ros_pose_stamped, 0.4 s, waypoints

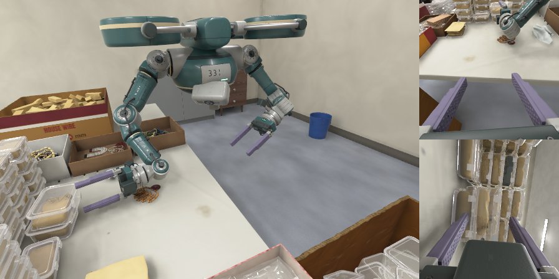R 325 -508 80, 21 -98 1, 0 1 100, 72. L 327 -3 116, 14 -87 -47, -99 -16 0, 80. Camera 916 -360 471, -84 34 -42, 39 92 -4
right_pose: {position: {x: 0.3255, y: -0.5082, z: 0.0795}, orientation: {x: 0.700, y: 0.075, z: 0.075, w: 0.706}}
right_gripper: {position: 0.0725}
left_pose: {position: {x: 0.3270, y: -0.0030, z: 0.1158}, orientation: {x: 0.653, y: -0.556, z: 0.393, w: 0.333}}
left_gripper: {position: 0.0800}

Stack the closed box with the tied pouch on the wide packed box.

right_pose: {position: {x: 0.3311, y: -0.5172, z: 0.1040}, orientation: {x: 0.701, y: 0.075, z: 0.074, w: 0.706}}
left_pose: {position: {x: 0.3274, y: -0.0036, z: 0.1158}, orientation: {x: 0.653, y: -0.556, z: 0.391, w: 0.333}}
